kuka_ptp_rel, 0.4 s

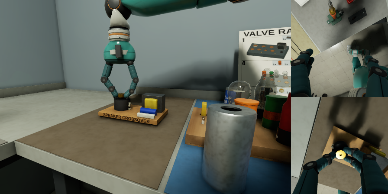R joints 120 71 -88 93 102 -82 167, 566 -235 66, 0 1 -100, -49 -87 -1, 17, tips 0 -16 145, 12 18 146, -12 17 146. L joints 59 134 -5 113 -43 98 -60, 342 360 293, 0 0 -100, 0 -100 0, 126, tips 0 75 145, 12 -74 147, -12 -74 147. Torso joints 350. Base. Head -34 12. Camera 168 -53 145, 81 -55 -21, -57 -82 0

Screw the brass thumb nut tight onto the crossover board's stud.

R: PTP_REL {A1 -0.73, A2 0.20, A3 1.28, A4 0.48, A5 -0.38, A6 -0.67, A7 -34.73}
R: GRIP(25.0)
R: SET_thumb({thumb_x 0.0, thumb_y -3.7, thumb_z 0.1})
R: SET_index({index_x 0.0, index_y 5.2, index_z 0.3})
R: SET_middle({middle_x 0.0, middle_y 5.0, middle_z 0.2})
L: PTP_REL {A1 0.08, A2 0.09, A3 0.08, A4 -0.10, A5 0.09, A6 0.12, A7 -0.02}
SET_torso({t1 -0.8})
